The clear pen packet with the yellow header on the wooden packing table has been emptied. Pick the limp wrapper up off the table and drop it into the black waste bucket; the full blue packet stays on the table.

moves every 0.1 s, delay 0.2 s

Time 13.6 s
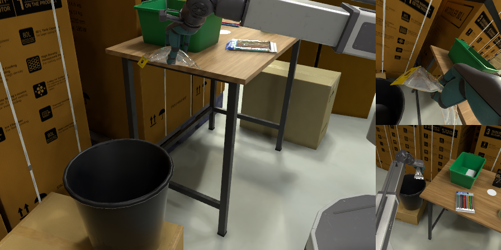C530 R484580474484599505464490593000t521541621i521556621m505552621r488554618l472558608e529540444

R468540478500493502500
R471542481501493502500
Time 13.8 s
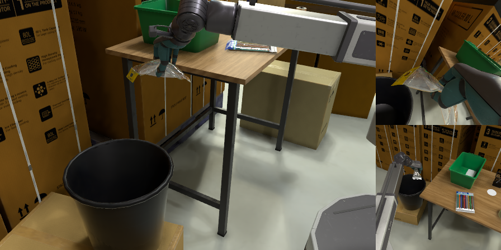C530 R476588469483598505458489590000t521541621i521556621m505552621r488554618l472558608e523547440

R473544482501493502500
R476545483500493502500
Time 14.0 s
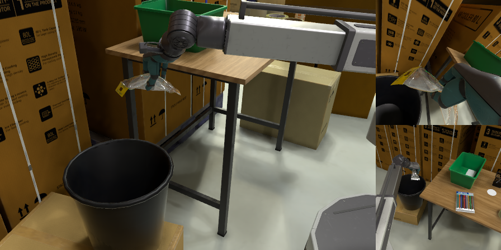C530 R469597464482598504454488588000t521541621i521556621m505552621r488554618l472558608e518556437

R477547484500493502500
R479549486501493502500
